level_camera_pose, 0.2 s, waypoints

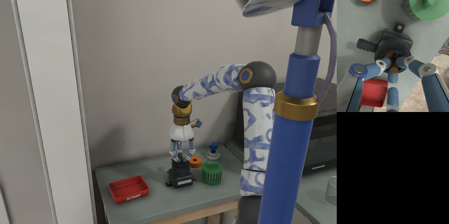R 50 646 1017, 0 100 0, 17 0 -98, 11, tips 0 -12 148, 13 7 148, -11 6 148. Base. Camera 1622, 0 41 91, 100 0 0
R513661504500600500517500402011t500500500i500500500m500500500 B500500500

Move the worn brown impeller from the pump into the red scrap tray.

R513661504500600500517500402000t500511493i487492491m512493491
